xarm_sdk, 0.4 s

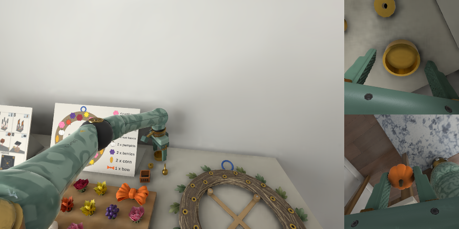R 478 -493 145, 1 -1 -100, -98 -20 -1, 37. L 593 482 26, 0 -1 -100, 30 95 -1, 80. Base. Head 38 27. Camera 165 77 554, 70 54 -46, 62 -79 2
right.set_servo_cartesian([477.5, -492.7, 145.4, -179.7, -0.4, -78.3])
right.set_gripper_position(287)
left.set_servo_cartesian([593.5, 482.2, 26.5, -179.6, 0.2, 162.3])
left.set_gripper_position(618)
base.move(0.0, 0.0, 0.0)
head.move(38.1, 27.2)

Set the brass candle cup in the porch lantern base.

right.set_servo_cartesian([477.3, -492.8, 145.7, -179.6, -0.5, -78.3])
right.set_gripper_position(185)
left.set_servo_cartesian([593.7, 481.9, 17.6, -179.7, 0.3, 162.3])
left.set_gripper_position(348)
base.move(-0.1, -0.2, 0.0)
head.move(37.9, 27.2)
